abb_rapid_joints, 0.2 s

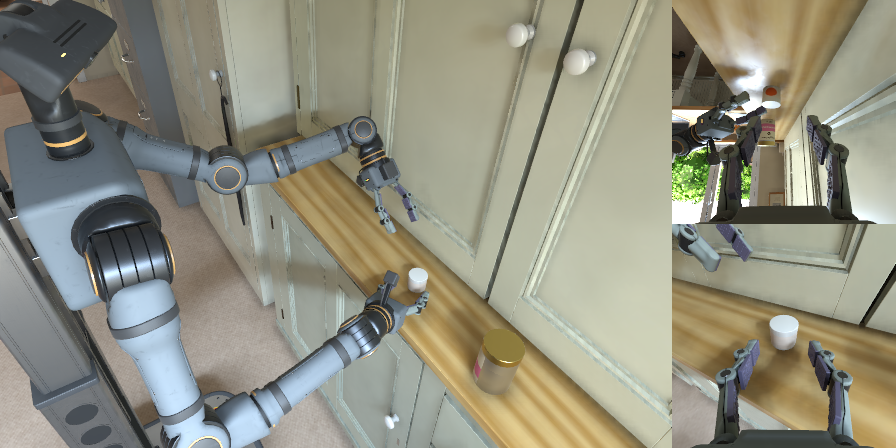R joints -8 28 105 63 -30 143, 584 -242 32, 86 40 -33, 42 -91 0, 66. L joints 57 -18 44 32 -86 -68, 651 -117 119, 6 -70 -71, 100 9 0, 61. Torso joints 762. Camera 74 -764 838, 40 65 -65, 85 -52 0
T_ROB_R: MoveAbsJ [-8.0,28.0,105.0,62.8,-30.1,142.5], vmax, fine, tool0;
T_ROB_R: g_MoveTo 65.9;
T_ROB_L: MoveAbsJ [57.1,-18.2,44.2,32.3,-86.4,-68.4], vmax, fine, tool0;
T_ROB_L: g_MoveTo 61.3;
Set_torso [762.1];

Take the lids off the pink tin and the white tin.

T_ROB_R: MoveAbsJ [-1.9,21.2,99.1,60.3,-33.3,138.4], vmax, fine, tool0;
T_ROB_R: g_MoveTo 63.0;
T_ROB_L: MoveAbsJ [57.1,-18.2,44.3,32.3,-86.5,-68.4], vmax, fine, tool0;
